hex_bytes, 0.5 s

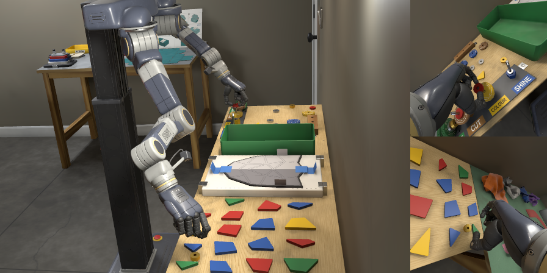R -92 702 1068, 0 100 0, 73 0 -69, 24, tips 16 20 106, 17 74 108, 6 44 74, -10 40 66, -22 39 60. L 76 685 2001, -3 100 -8, -91 0 40, 12, tips 17 -28 107, 18 -65 107, 6 -45 63, -10 -42 57, -22 -41 51. Base. Camera 775, -3 38 93, 100 8 0

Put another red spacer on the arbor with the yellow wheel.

800800800800800800BF78008008008008008008008008008008008008008008007FD7FF880800800800FFF800800800800800800800800800800800800800800800800800800
